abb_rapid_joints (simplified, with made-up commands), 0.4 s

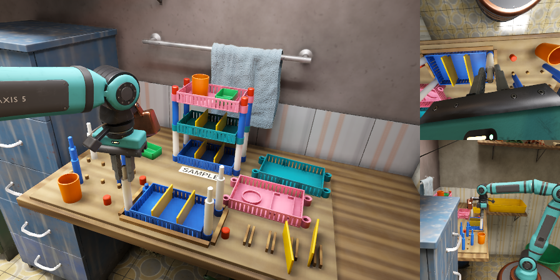R joints 7 -17 117 0 80 -31, 476 -46 145, 0 0 -100, -41 91 0, 21. Camera 111 -514 563, 75 46 -48, 55 -84 5
MoveAbsJ [6.5,-17.2,117.3,0.3,79.6,-30.7], v10, fine, tool0;
g_MoveTo 21.0;

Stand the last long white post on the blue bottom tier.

MoveAbsJ [6.5,-17.3,115.7,0.3,81.2,-30.7], v20, fine, tool0;
g_MoveTo 20.9;
